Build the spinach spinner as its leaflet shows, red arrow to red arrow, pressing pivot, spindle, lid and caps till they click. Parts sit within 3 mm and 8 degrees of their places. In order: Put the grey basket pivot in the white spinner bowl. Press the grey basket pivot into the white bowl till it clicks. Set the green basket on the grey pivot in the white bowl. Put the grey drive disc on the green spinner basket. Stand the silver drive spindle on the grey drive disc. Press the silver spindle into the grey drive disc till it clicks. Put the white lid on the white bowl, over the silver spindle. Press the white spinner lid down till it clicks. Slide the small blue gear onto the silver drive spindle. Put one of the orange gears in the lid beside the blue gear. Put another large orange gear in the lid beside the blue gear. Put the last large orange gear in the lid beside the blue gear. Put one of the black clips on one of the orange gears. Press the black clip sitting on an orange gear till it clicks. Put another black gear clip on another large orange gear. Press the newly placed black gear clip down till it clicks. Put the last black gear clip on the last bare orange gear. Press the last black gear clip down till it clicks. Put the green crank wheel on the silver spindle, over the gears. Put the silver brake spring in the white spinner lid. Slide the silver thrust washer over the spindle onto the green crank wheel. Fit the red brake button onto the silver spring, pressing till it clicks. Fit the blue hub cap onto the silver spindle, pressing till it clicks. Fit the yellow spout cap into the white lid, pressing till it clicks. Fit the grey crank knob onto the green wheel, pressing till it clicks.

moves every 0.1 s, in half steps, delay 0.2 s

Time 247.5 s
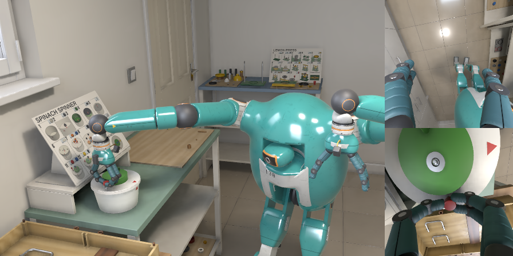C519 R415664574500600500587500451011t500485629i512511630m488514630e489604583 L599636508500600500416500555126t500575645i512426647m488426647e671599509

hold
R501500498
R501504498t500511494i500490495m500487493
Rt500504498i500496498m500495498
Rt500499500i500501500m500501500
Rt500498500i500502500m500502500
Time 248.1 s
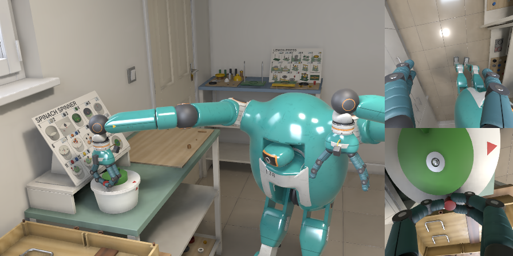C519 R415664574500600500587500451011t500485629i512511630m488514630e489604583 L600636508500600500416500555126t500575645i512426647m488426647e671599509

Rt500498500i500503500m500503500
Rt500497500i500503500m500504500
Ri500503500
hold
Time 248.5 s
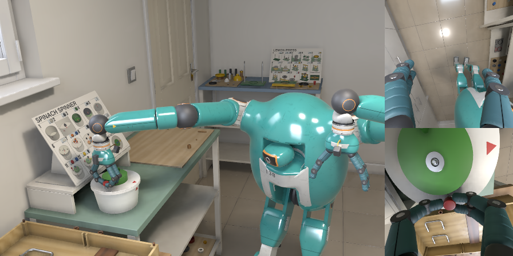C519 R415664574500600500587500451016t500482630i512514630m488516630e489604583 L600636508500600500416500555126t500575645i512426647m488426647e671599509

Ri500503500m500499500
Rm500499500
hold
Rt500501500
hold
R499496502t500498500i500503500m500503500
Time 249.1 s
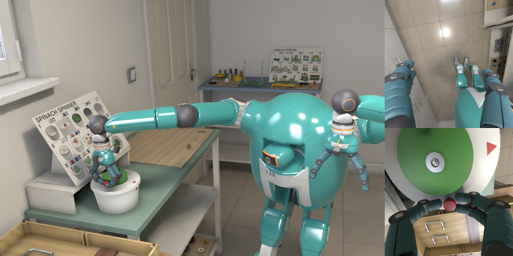C519 R415665574500600500587500451022t500480630i512518631m488518630e489605583 L600636508500600500416500555126t500575645i512426647m488426647e671599509

R501478507500502500500t500497500
R504456517500504500500m500503500
R509450545500512500500
R513458575500518500500
R518472593500520500500e519460502
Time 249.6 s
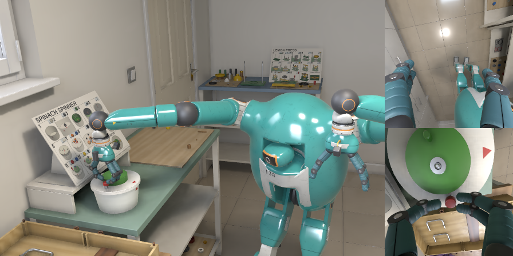C519 R415660575500600500587500450026t500478630i512521631m488521630e489602584 L600636508500600500416500555126t500575645i512426647m488426647e671599509

R520484603500520500500
R522494608500522500500
R522498608500522500500
R523504606500522500500
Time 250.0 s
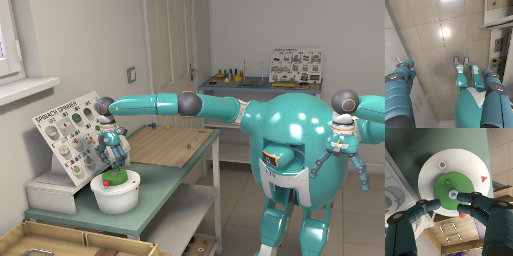C519 R419653594499600499579500438027t500478630i512521631m488521630e492594584 L600636508500600500416500555126t500575645i512426647m488426647e671599509

R525508607500522500500
R526512605502520501500
R526514605502520501500e480486526
R526518605500522500500
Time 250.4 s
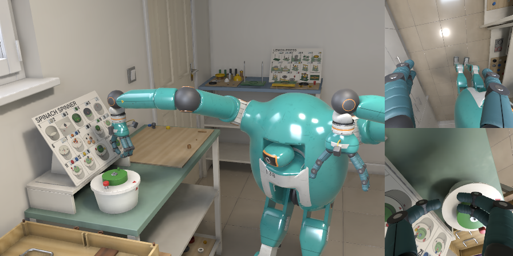C519 R424653618499600498567499426027t500478630i512521631m488521630e491590587 L600636508500600500416500555126t500575645i512426647m488426647e671599509

R527522603500522500500
R529526604502522501500
R529528602502522501500
R528530600500522500500
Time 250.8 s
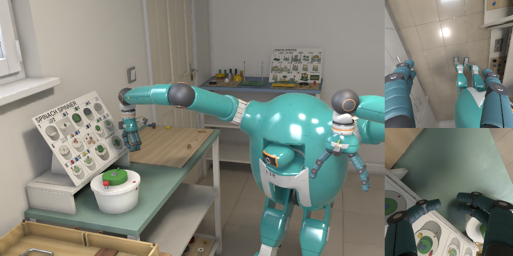C519 R429657641498600498554500416027t500478630i512521631m488521630e486588594 L600636508500600500416500555126t500575645i512426647m488426647e671599509

R528534600500520500500
R528538595500520500500
R526538586502520501500
R521538566502516501500
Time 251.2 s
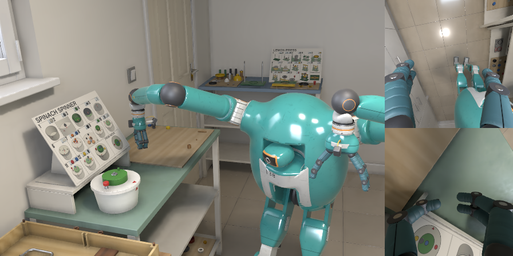C519 R435664663497600498540499408027t500478630i512521631m488521630e477590604 L600636508500600500416500555126t500575645i512426647m488426647e671599509

R515532546502512501500
R507520523
hold
R500500500500500500500
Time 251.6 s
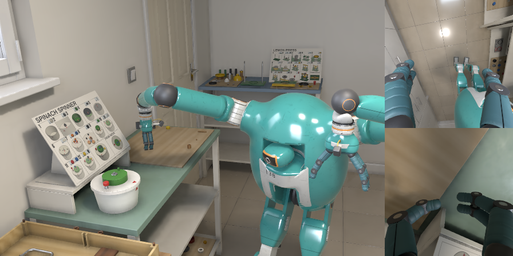C519 R440672678496600499528500404027t500478630i512521631m488521630e471593614 L600636508500600500416500555126t500575645i512426647m488426647e671599509

hold
hold
B499497499
B497492497
B496487495
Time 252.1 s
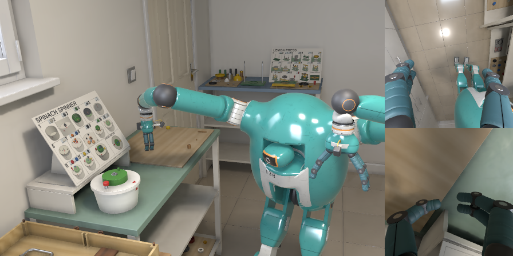C519 R440673679496600499528500404027t500478630i512521631m488521630e470593615 L600636508500600500416500555126t500575645i512426647m488426647e671599509

B495482493
B493477492
B491473491
B490470489
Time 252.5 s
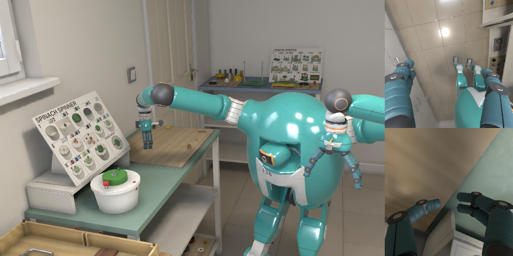C519 R437673685496600499526500404027t500478630i512521631m488521630e467593621 L595636512500600500417500556126t500575645i512426647m488426647e666599512

B490468488
B490466487
B489465487
B488464487
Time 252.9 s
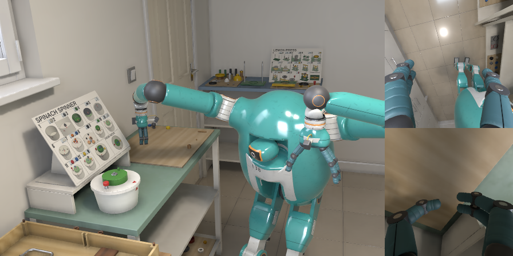C519 R431673701496600499523500403027t500478630i512521631m488521630e458593635 L583636523500600500419500559126t500575645i512426647m488426647e654599520

B488464487
R500500500 B489466487
B490468488
B491471489
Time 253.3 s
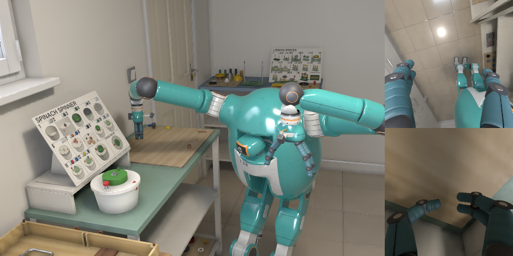C519 R424673721496600499519500402027t500478630i512521631m488521630e449593654 L568636537500600500422500562126t500575645i512426647m488426647e639599531

B492474490
B493478491
B495482493
B496487496
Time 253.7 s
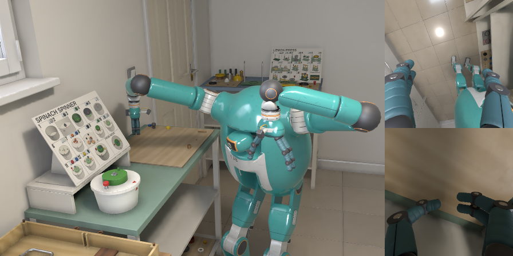C519 R418673737496600499516500401027t500478630i512521631m488521630e441593670 L556636548500600500424501565126t500575645i512426647m488426647e627599540

B498493498
hold
hold
hold
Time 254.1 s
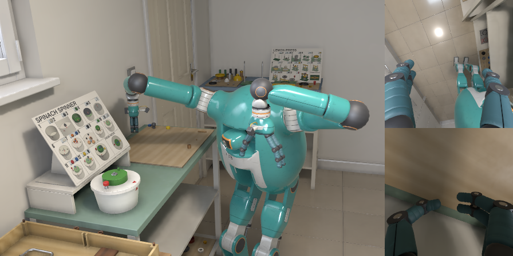C519 R416673745496600499514500401027t500478630i512521631m488521630e438593677 L551636554500600500425501566126t500575645i512426647m488426647e622599545

hold
hold
R503502523500504500500
R508502547500508500500
